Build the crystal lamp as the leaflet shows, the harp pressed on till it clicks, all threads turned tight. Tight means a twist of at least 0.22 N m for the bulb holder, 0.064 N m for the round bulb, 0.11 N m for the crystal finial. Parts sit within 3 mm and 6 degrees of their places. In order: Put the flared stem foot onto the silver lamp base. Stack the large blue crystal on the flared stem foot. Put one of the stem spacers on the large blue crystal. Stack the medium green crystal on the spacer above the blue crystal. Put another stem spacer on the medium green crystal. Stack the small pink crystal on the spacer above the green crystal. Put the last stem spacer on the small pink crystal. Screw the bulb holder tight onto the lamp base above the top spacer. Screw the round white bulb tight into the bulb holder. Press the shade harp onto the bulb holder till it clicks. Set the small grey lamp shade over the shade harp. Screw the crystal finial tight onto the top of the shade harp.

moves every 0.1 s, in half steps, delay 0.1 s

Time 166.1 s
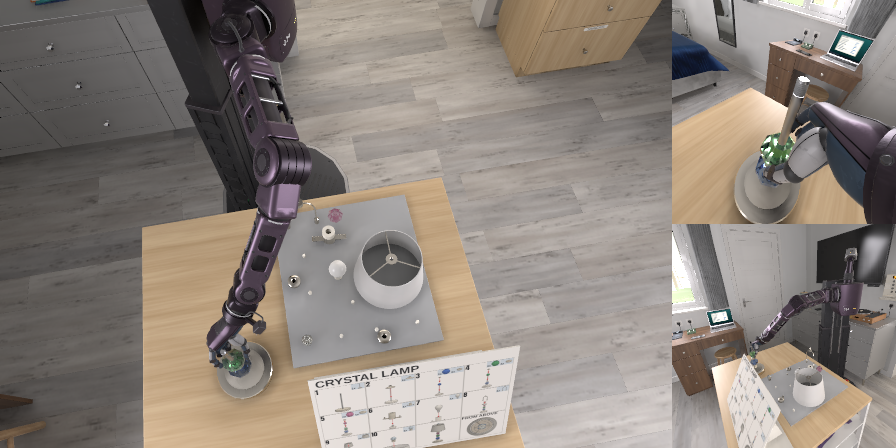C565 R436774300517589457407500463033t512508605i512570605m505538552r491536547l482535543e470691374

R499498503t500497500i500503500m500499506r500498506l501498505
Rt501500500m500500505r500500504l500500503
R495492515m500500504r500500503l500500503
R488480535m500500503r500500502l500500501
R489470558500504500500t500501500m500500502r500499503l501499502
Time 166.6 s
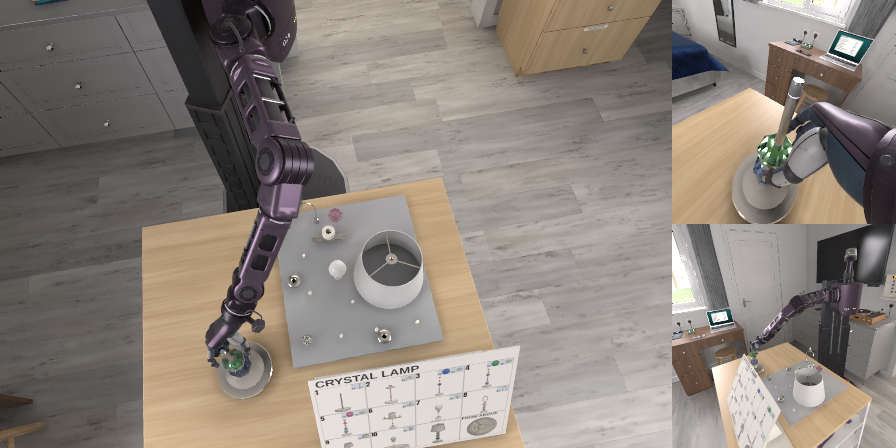C565 R435774300517589457407500463039t512504605i512575605m505536560r491535553l482534548e471691374

R495466578500510500500t500507500i501494500m500501500r500499501l501499501
R511476591500514500500t500501500i501499500m500500501r500500501l501499501
R529496598500516500500t500507500i501493500m500500499
R547514600500516500500t500499500i499500500m500500501r500500501l500500501
R555526599500516500500t500505500i500494500m500500499r500500499l500501500
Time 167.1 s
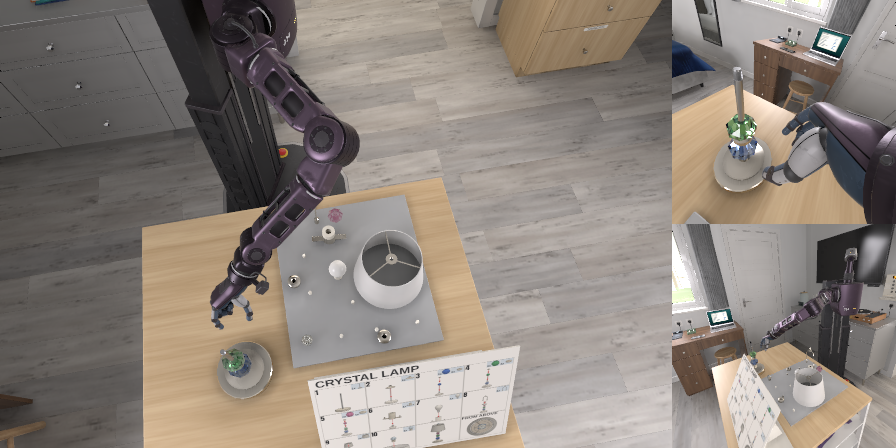C565 R437769322513588455404500472032t513509605i513570606m505537562r492534555l482532550e493694387

R556532596500516500500t500499500i500501500m500500501r500500501
R550536596500518500500
R548542597500518500500r500500501
R547546595500516500500l500499501
R546544587500516500500
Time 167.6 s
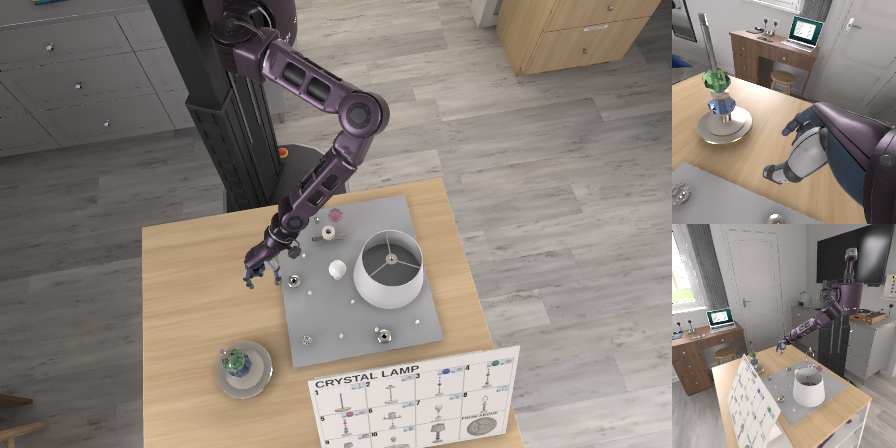C565 R451778346506588452401500487032t513509605i513570606m505537562r492534556l482533550e508698405

R545544579500514500500
R541542570500514500500
R537540559502512499500
R531540544502510499500
R521540526500508500500
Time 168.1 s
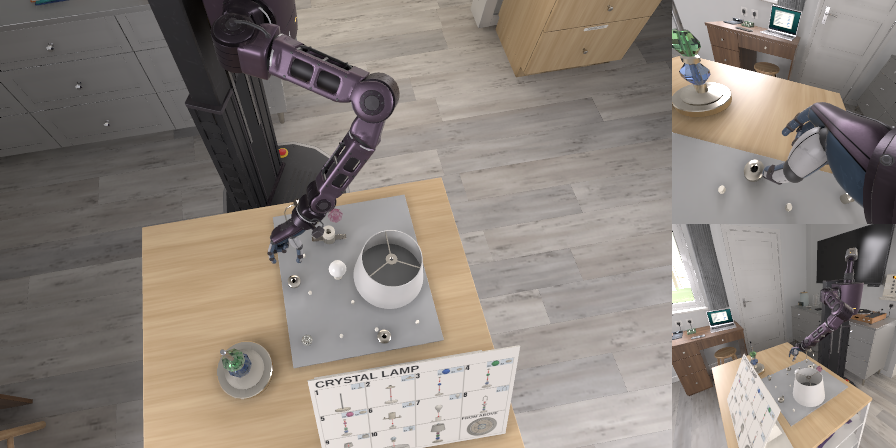C565 R462789364501588452400500499032t513509605i513570606m505537562r492534556l482532551e514701418

R513530512e499524507
R506516504e500514506
Re499508503
hold
hold
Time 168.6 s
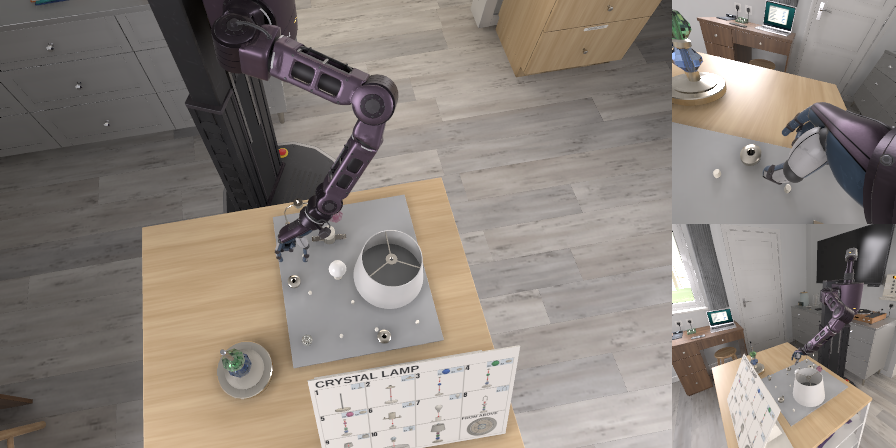C565 R464794366499587452400500502032t513509605i513570606m505537562r492534556l482532551e515705420

hold
R497518482t500503500i500498500l500500499
R496538465500502500500t500508499i500493499m500500498r500500498l500501498
R496548458t500502500i500498500m500500499r500500499l500501500e473546466
R498542464t500508499i500493499m500500499r500500499l501500499e477542475
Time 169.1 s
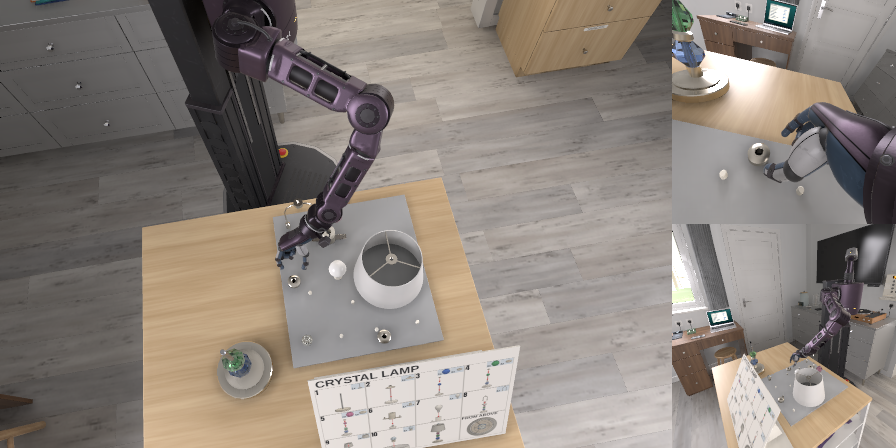C565 R464800362499588452400500503026t513513604i513566605m505537562r492534555l482533549e512708416

R500534474t500498500i500502500m500500501r500500501l500500501e480536482
R500526483t500504500i500495500e485528489
R499514492t500503500i500496500l500500501
R497504499i500496500
Rt500504500i500496500
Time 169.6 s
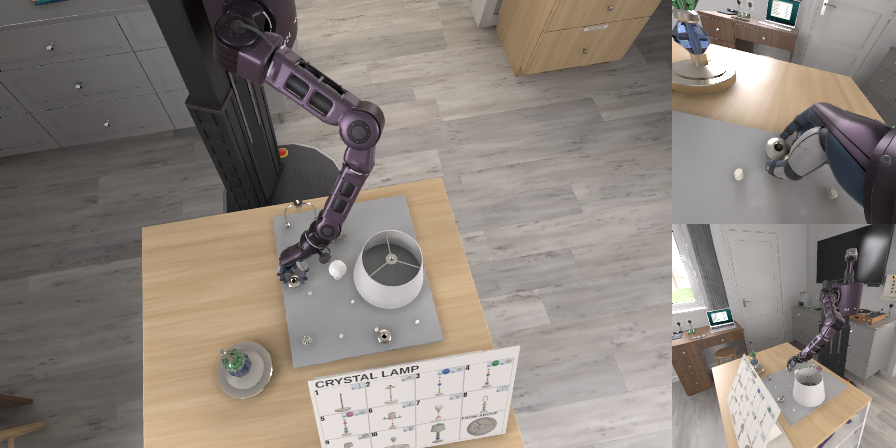C565 R463807356499588452400500503020t513517604i513561605m505537562r492534556l482533550e508716412

Rt500504500i500496500
Rt500499500
Rt500503500
Rt501508498i501493498m500500498r500500498l500500498
Rt501514497i501489497m500500497l501500498
R501494502i501489497r500500497
R499472503t500513497i501488497m500500497l501500498
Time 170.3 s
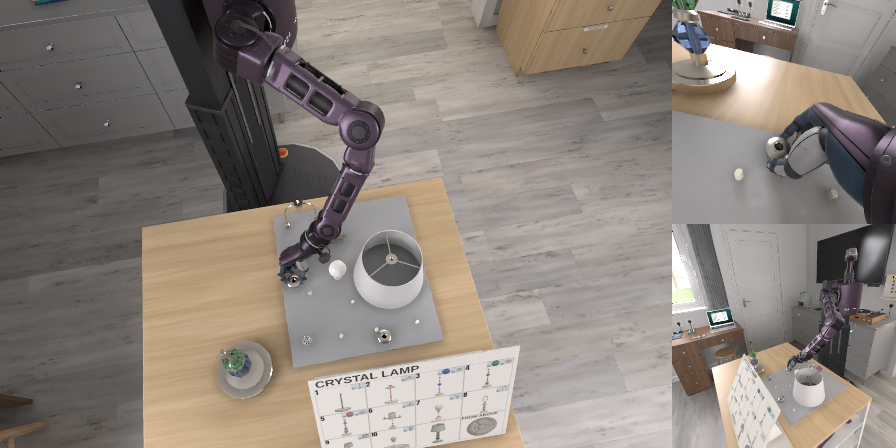C565 R463807356499588452400500502016t513519604i513559605m505537561r492534554l482533549e508716412

R497448503500498500500m500500497r500500498
R486428512500490500500r500500498l500500498
R470418523500482500500t501513497m500500497r500500498l500500498
R456414531500480500500
R447410530500478500500m500500498r500500498l500500498
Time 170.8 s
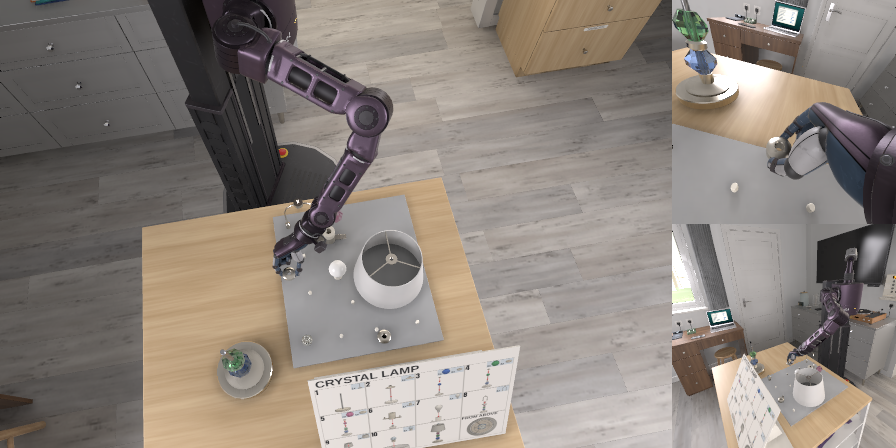C565 R461793358502588452400500496016t512519604i512559605m505537556r492534551l482533546e512706415

R446408511500478500500m500500498r500500498
R450408488498478501500
R457408463498476501500
R464412448500476500500m500501499r500501499l500501499
R470416437500478500500
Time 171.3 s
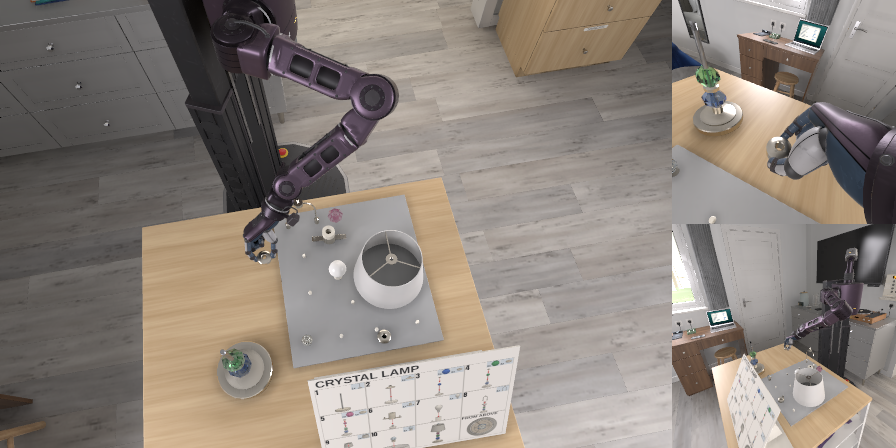C565 R449772359511588453403501478016t512520604i512559605m506537554r492533549l482533544e514697415

R473420429498478501500
R475426422498476501500e457444436
R475434417498476501500r500501499l500501499
R474444409498476501500
R476452404498476501500
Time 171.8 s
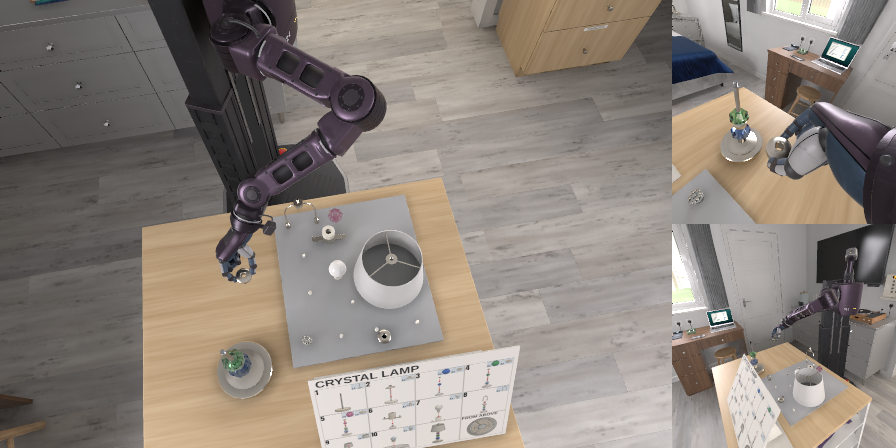C565 R442750338522588457410501456016t512520604i512559605m505538553r492535548l482534543e504682399

R478464403500478500500
R481476406500480500500
R484486412497482499500
R487492421497482499500
R490496433498484501500
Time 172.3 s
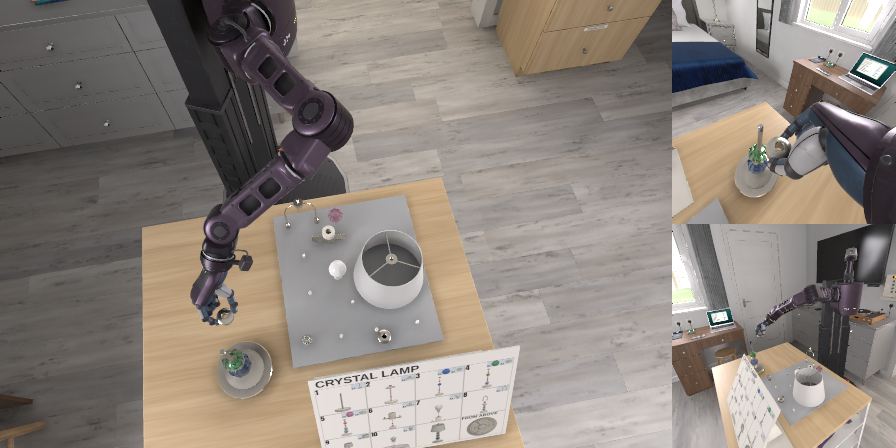C565 R437742314530588463421501439016t512520604i512559605m505538553r492535547l482535543e488677385

R493502445498488501500
R494510459497492499500
R496516474497494499500
R500512489
hold
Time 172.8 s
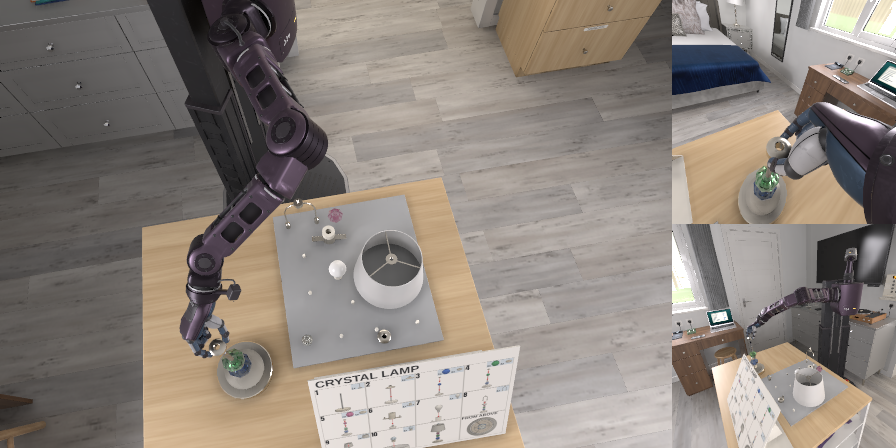C565 R434744300533588466428500431016t512520604i512559605m505538553r492535547l482535543e478680378

hold
hold
hold
hold
R501502502
R503506503
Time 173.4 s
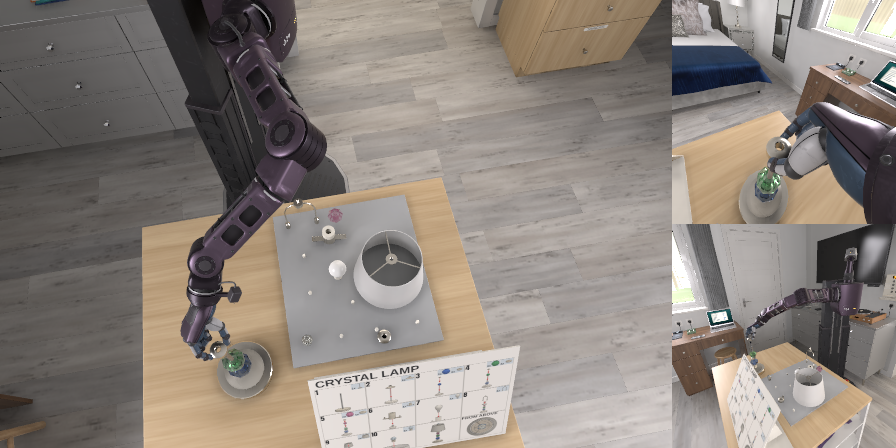C565 R435745300534588465428500431016t512520604i512559605m505538553r492535547l482535543e477681377

R503508503
R503508503
R501510502
R499510503
R499510503e489502494
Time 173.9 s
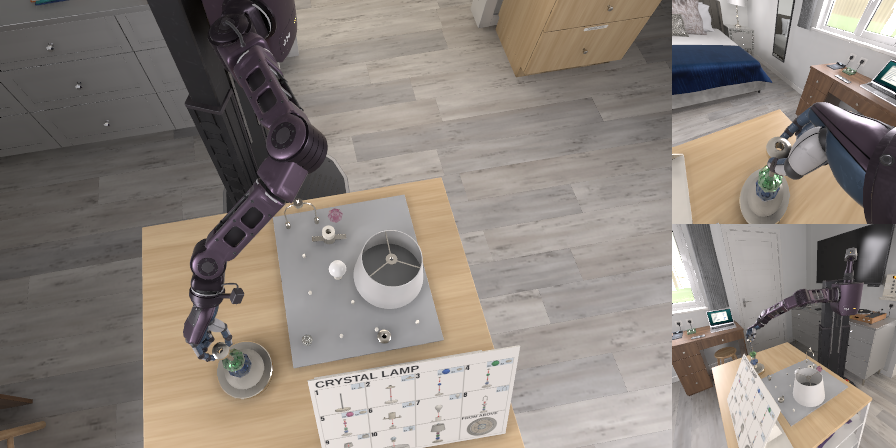C565 R435747300534588465428500431016t512520604i512559605m505538553r492535547l482535543e478682377

Re491502495
hold
hold
R502500504
hold
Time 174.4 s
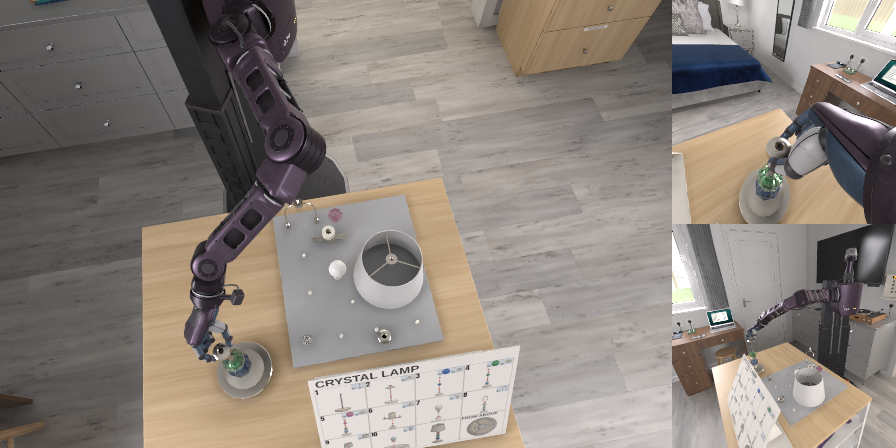C565 R435749299534588465428500431016t513519604i512559605m505538553r492535547l482535543e477683377

R501502502
R499520503
R499542503
R501554502
R501556502
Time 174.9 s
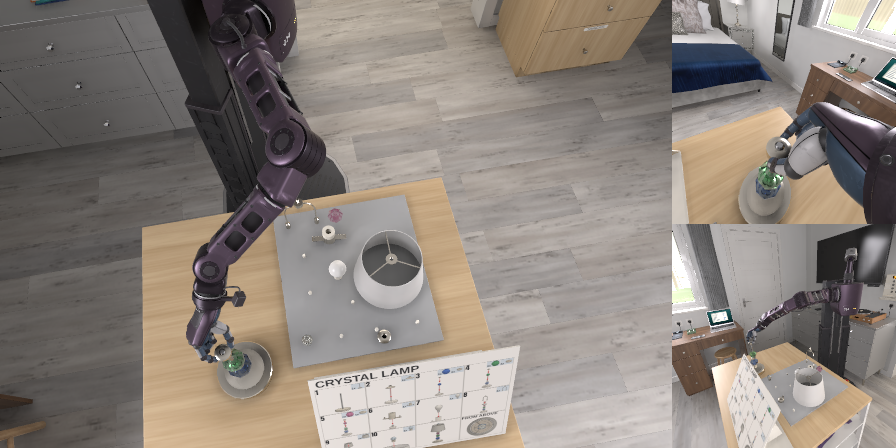C565 R435753300534588465428500431016t513519604i512559605m505538553r492535547l482535543e477686377

R500550504
R500542504
R501532502
R499522503t500510498i502490498r499501500
R499512503500498500500t500504499i501496499r500501500
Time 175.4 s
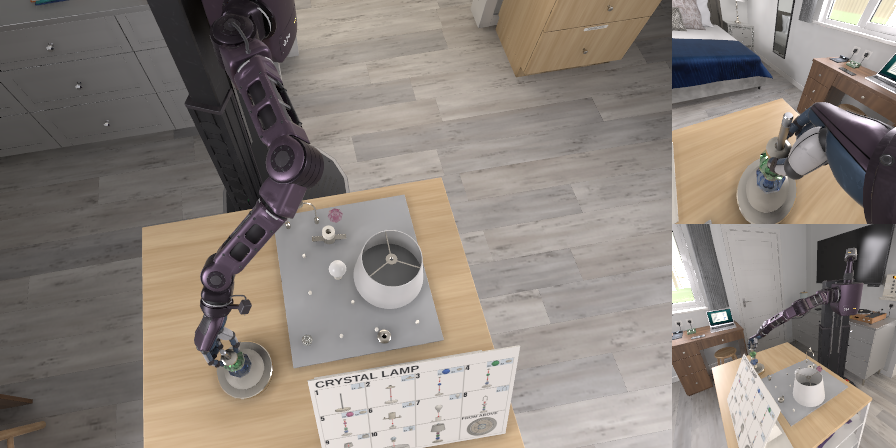C565 R435766300534588465428500431016t513519604i512559605m505538553r492535547l482535543e475696376

Rt500499500i500501500r500499500
Rt500497500i499503500r500499500
Rt500495500i499505500
Rt500493500i500507500m500499504r500499502l500499501
Rm500499506r500499505l500498505
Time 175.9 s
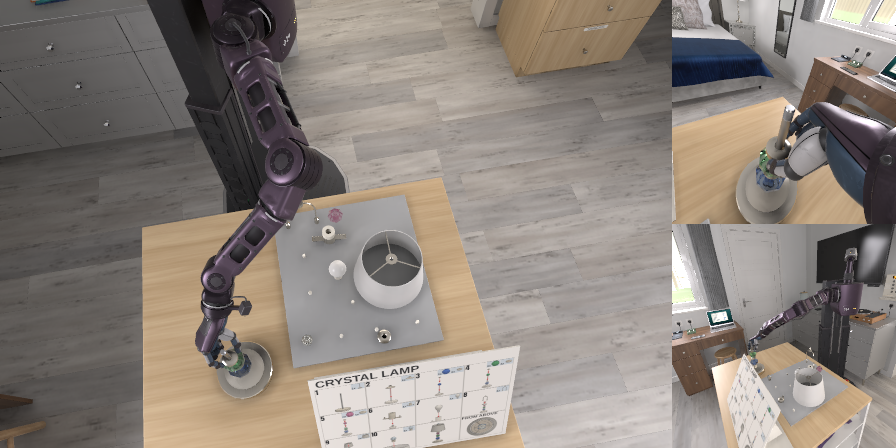C565 R435767300534588466428500430020t512517604i512562605m505538553r492535547l482535543e475697376

R502498504m500498506l500499503
R494490511m500500505l500499502
R479478523m500500504r500500502l501499502e499484498
R468468539r500500502
R461460553l501499502
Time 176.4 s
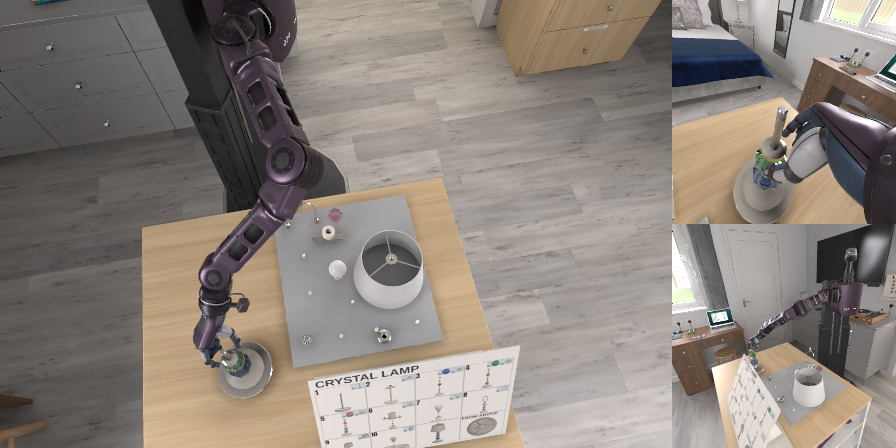C565 R433766302534588466428500430028t512511604i512567605m505536561r492534552l482533546e475696376

R462454561r500500502
R467456563l500500501
R475460560
R479466556r500500501
R485472549l500501501
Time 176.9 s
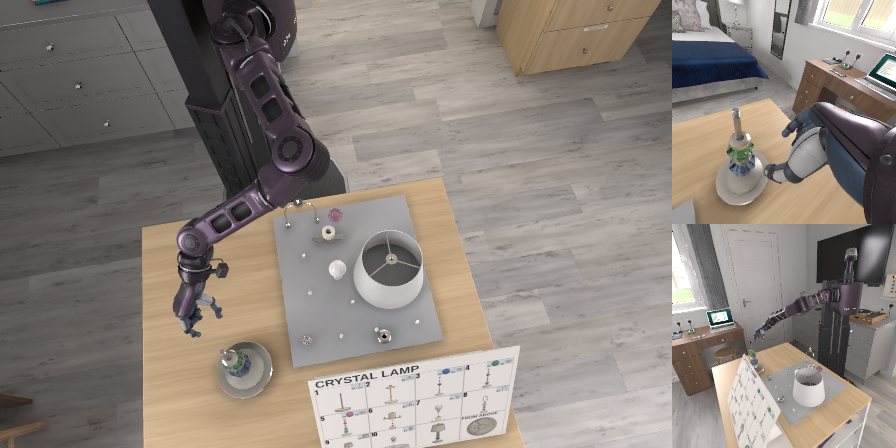C565 R425756315534587465428500430028t512511604i512567605m505536562r492534555l482532549e479691378

R489476543
R494482528
R497492514
hold
hold
